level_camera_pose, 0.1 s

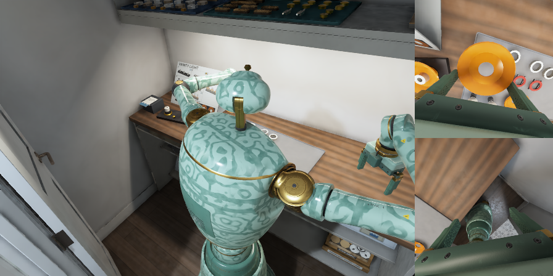R 491 685 562, -1 100 -1, 25 -1 -97, 110. L 68 800 1246, 1 100 -2, 77 -1 -63, 108. Base. Camera 1772, -7 63 78, 99 10 0
R623671390499600499525499403110 L517700561501600498577499437108 B500500500

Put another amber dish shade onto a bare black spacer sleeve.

L513700568501600499579499438098
